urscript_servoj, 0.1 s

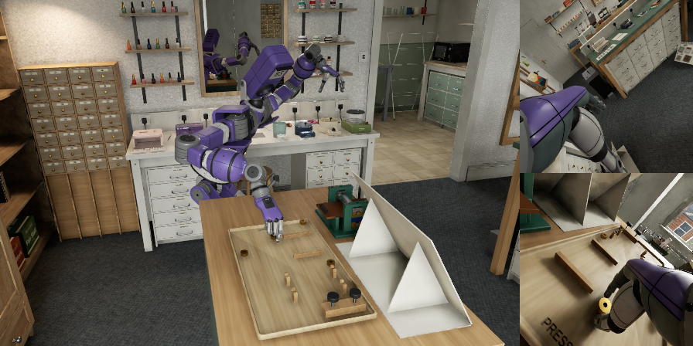R joints 122 110 -102 106 57 -55 54, 359 -607 881, 0 0 -100, 70 -72 0, 20, tips 15 23 124, 15 71 125, 6 43 74, -10 40 66. L joints 145 77 -61 112 84 -114 47, 402 381 1205, 0 0 -100, -94 -34 0, 96, tips 15 12 123, 21 -106 124, 4 -106 125, -13 -107 122. Torso joints 374. Base. Camera 679 -1718 1580, -29 88 -37, 95 30 -2
servoj([2.1377, 1.9222, -1.7869, 1.8534, 0.9881, -0.9622, 0.9445]) # right
rq_move(203) # right
set_thumb([0.015, 0.023, 0.124]) # right
set_index([0.015, 0.071, 0.125]) # right
set_middle([0.006, 0.043, 0.074]) # right
set_ring([-0.010, 0.040, 0.066]) # right
servoj([2.5228, 1.3513, -1.0611, 1.9574, 1.4696, -1.9959, 0.8241]) # left
rq_move(0) # left
set_thumb([0.015, 0.012, 0.123]) # left
set_index([0.021, -0.106, 0.124]) # left
set_middle([0.004, -0.106, 0.125]) # left
set_ring([-0.013, -0.107, 0.122]) # left
set_torso([0.374])
set_base([0.000, 0.000, 0.0000])

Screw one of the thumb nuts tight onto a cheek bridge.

rq_move(221) # right
set_thumb([0.015, 0.028, 0.124]) # right
set_index([0.015, 0.067, 0.125]) # right
